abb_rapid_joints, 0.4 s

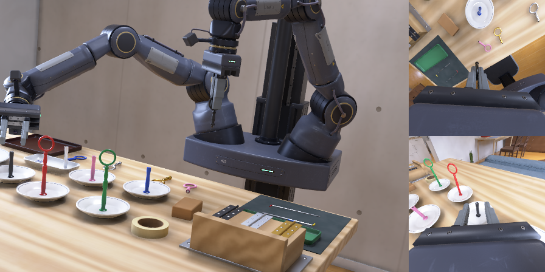R joints 29 59 -16 48 75 63 68, 712 -426 890, 75 55 -37, 59 -81 1, 34. L joints -51 49 -39 63 10 83 154, 517 -9 1024, 0 0 -100, -71 -70 0, 4. Torso joints 455. Camera 1753 424 1223, -92 -34 -21, -36 92 12
T_ROB_R: MoveAbsJ [28.7,59.1,-15.6,48.1,75.1,63.1,68.0], vmax, fine, tool0;
T_ROB_R: g_MoveTo 34.1;
T_ROB_L: MoveAbsJ [-50.9,48.7,-39.3,62.9,9.7,83.3,153.5], vmax, fine, tool0;
T_ROB_L: g_MoveTo 3.9;
Set_torso [455.5];

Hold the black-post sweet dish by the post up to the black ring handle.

T_ROB_R: MoveAbsJ [28.1,60.8,-15.4,46.7,75.3,61.6,68.2], vmax, fine, tool0;
T_ROB_R: g_MoveTo 26.1;
T_ROB_L: MoveAbsJ [-50.9,48.7,-39.3,62.8,9.7,83.3,153.5], vmax, fine, tool0;
T_ROB_L: g_MoveTo 0.0;
